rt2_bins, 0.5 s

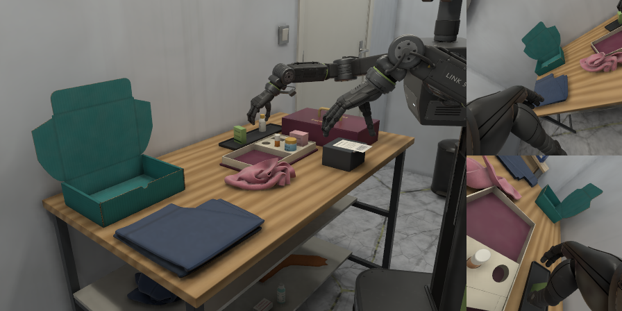R 637 -174 920, 14 -16 -98, 74 67 0, 53, tips 13 6 105, 20 71 105, 6 72 106, -8 34 55, -18 33 49. L 345 453 1087, 0 0 -100, -100 0 0, 81, tips 13 10 103, 18 -89 104, 3 -90 105, -11 -90 102, -24 -88 86. Base. Camera 420 1355 1376, 19 -91 -36, -98 -20 -3

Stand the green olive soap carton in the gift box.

0 182 96 121 110 112 137 87 128 128 128 128 129 128 128 128 128 128 128 128 129 128 129 128 128 128 128 128 128 0 128 128 128 128 128 128 128 128 128 128 128 128 128 128 128 128 128 128
